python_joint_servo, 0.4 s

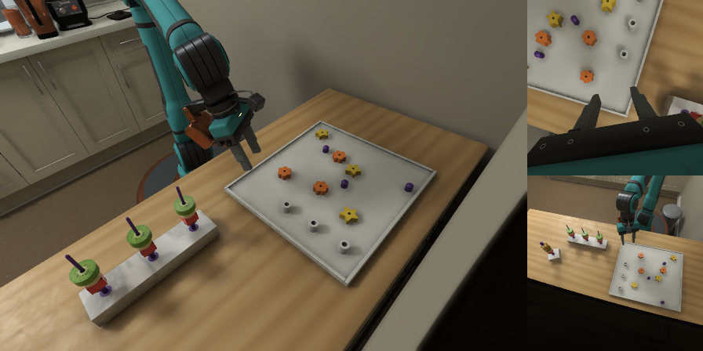R joints 11 -14 116 15 64 131, 563 -41 131, 29 18 -94, 56 -83 1, 53. Camera 974 -306 540, -58 42 -70, 63 77 -6
arm.servo_j([0.185, -0.247, 2.019, 0.261, 1.124, 2.278])
arm.gripper.move(0.053)

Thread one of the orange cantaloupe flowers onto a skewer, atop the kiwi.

arm.servo_j([0.015, -0.228, 2.104, 0.274, 1.025, 2.263])
